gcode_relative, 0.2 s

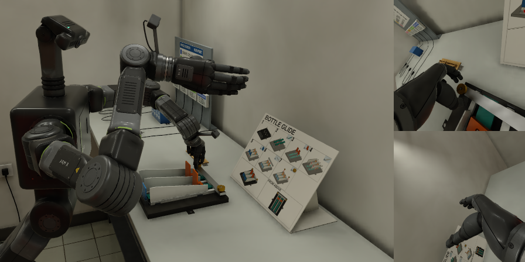R 470 -245 547, 83 54 -11, 54 -84 -8, 96, tips 15 -12 123, 21 106 124, 4 106 125, -13 107 122, -28 104 102. L 476 253 58, 0 0 -100, -37 -93 0, 46, tips 15 -16 124, 24 -77 126, 7 -77 125, -10 -41 66, -21 -39 59. Base. Camera 275 -1138 721, 13 93 -35, 99 -13 2

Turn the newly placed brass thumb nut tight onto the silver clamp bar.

T1 G91 G1 X0.7 Y0.0 Z-0.2
T2 G91 G1 X-0.7 Y-2.8 Z-0.1 A0.0 B0.0 C0.0 S46.0
